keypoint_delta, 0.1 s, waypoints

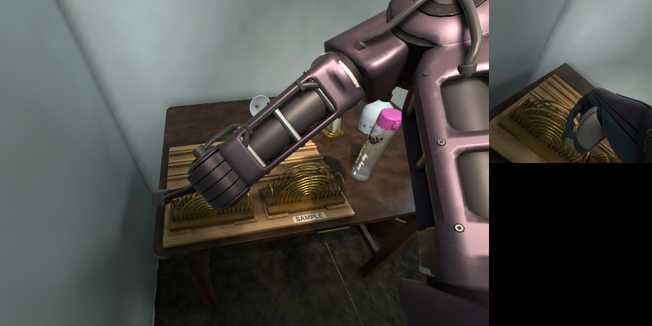R -75 373 289, -10 99 8, -18 -10 98, 0, tips 14 32 90, 16 42 92, 6 38 53, -8 35 47, -18 35 43. Base. Head -12 46. Camera 1245, 0 72 70, 100 0 0

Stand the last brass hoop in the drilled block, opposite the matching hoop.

R500502500501500496499500504t502512494i502491493m500500500r500499500l500499500 B500500500 E500500
